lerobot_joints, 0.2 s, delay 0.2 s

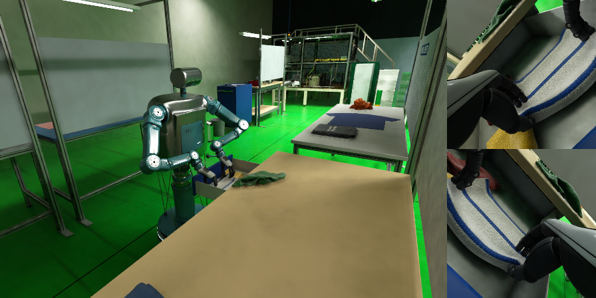R joints 41 37 -88 122 -7 -79 82, 363 -92 700, 5 1 -100, 99 16 6, 30, tips 15 24 124, 21 69 125, 4 69 125. L joints 60 33 -110 122 -2 -86 104, 356 96 700, 5 0 -100, -100 6 -5, 30, tips 15 -24 124, 21 -69 125, 4 -69 125. Torso joints 253. Base. Camera 1252 -1096 1435, -58 74 -34, 80 60 -3
{"right_j1.pos": 41.2, "right_j2.pos": 37.2, "right_j3.pos": -88.1, "right_j4.pos": 121.9, "right_j5.pos": -7.3, "right_j6.pos": -78.6, "right_j7.pos": 82.1, "right_grip.pos": 31, "right_thumb_x.pos": 15.1, "right_thumb_y.pos": 24.2, "right_thumb_z.pos": 124.5, "right_index_x.pos": 21.1, "right_index_y.pos": 68.9, "right_index_z.pos": 125.1, "right_middle_x.pos": 4.0, "right_middle_y.pos": 69.0, "right_middle_z.pos": 125.4, "left_j1.pos": 59.6, "left_j2.pos": 33.1, "left_j3.pos": -109.8, "left_j4.pos": 122.3, "left_j5.pos": -1.8, "left_j6.pos": -86.0, "left_j7.pos": 104.0, "left_grip.pos": 31, "left_thumb_x.pos": 15.0, "left_thumb_y.pos": -24.2, "left_thumb_z.pos": 124.5, "left_index_x.pos": 20.9, "left_index_y.pos": -68.8, "left_index_z.pos": 125.3, "left_middle_x.pos": 4.0, "left_middle_y.pos": -68.9, "left_middle_z.pos": 125.5, "t1.pos": 253.0, "forward.pos": 0.0, "left.pos": 0.0, "turn_left.pos": 0.0}

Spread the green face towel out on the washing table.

{"right_j1.pos": 47.0, "right_j2.pos": 38.2, "right_j3.pos": -85.3, "right_j4.pos": 132.6, "right_j5.pos": 0.6, "right_j6.pos": -88.4, "right_j7.pos": 79.3, "right_grip.pos": 31, "right_thumb_x.pos": 15.0, "right_thumb_y.pos": 24.3, "right_thumb_z.pos": 124.5, "right_index_x.pos": 21.2, "right_index_y.pos": 68.7, "right_index_z.pos": 125.0, "right_middle_x.pos": 4.4, "right_middle_y.pos": 69.8, "right_middle_z.pos": 125.2, "left_j1.pos": 66.2, "left_j2.pos": 35.4, "left_j3.pos": -106.3, "left_j4.pos": 132.9, "left_j5.pos": 6.0, "left_j6.pos": -92.2, "left_j7.pos": 100.6, "left_grip.pos": 31, "left_thumb_x.pos": 14.8, "left_thumb_y.pos": -24.1, "left_thumb_z.pos": 124.5, "left_index_x.pos": 20.8, "left_index_y.pos": -69.0, "left_index_z.pos": 125.2, "left_middle_x.pos": 4.0, "left_middle_y.pos": -69.6, "left_middle_z.pos": 125.5, "t1.pos": 253.3, "forward.pos": 0.0, "left.pos": -0.1, "turn_left.pos": 0.0}
